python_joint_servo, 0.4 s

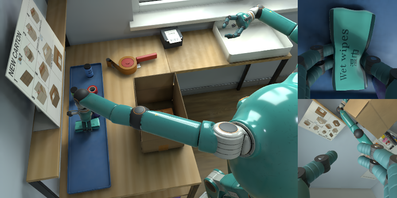R joints 52 75 -19 83 -17 77 -35, 509 -254 294, 1 100 -4, -75 -1 -67, 30, tips 0 -24 145, 12 23 146, -12 24 147. L joints 91 55 -74 17 -86 76 -46, 629 543 23, 4 9 -100, 88 -47 -1, 30, tips 0 24 145, 12 -24 146, -12 -23 146. Torso joints 412. Base. Camera -88 672 1144, 48 -34 -81, -60 -80 -2
right.servo_j([0.904, 1.316, -0.338, 1.441, -0.298, 1.346, -0.609])
right.gripper.move(0.030)
right.move_thumb(0.000, -0.024, 0.145)
right.move_index(0.012, 0.023, 0.146)
right.move_middle(-0.012, 0.024, 0.147)
left.servo_j([1.588, 0.961, -1.298, 0.305, -1.503, 1.327, -0.801])
left.gripper.move(0.030)
left.move_thumb(0.000, 0.024, 0.145)
left.move_index(0.012, -0.024, 0.146)
left.move_middle(-0.012, -0.023, 0.146)
torso.move(0.412)
base.move(0.000, 0.000, 0.000)

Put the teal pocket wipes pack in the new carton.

right.servo_j([0.902, 1.317, -0.337, 1.442, -0.298, 1.346, -0.609])
right.move_index(0.012, 0.023, 0.147)
right.move_middle(-0.012, 0.023, 0.147)
left.servo_j([1.613, 1.101, -1.308, 0.571, -1.518, 1.372, -0.659])
left.gripper.move(0.018)
left.move_thumb(0.000, 0.023, 0.145)
left.move_index(0.012, -0.022, 0.146)
left.move_middle(-0.012, -0.022, 0.146)
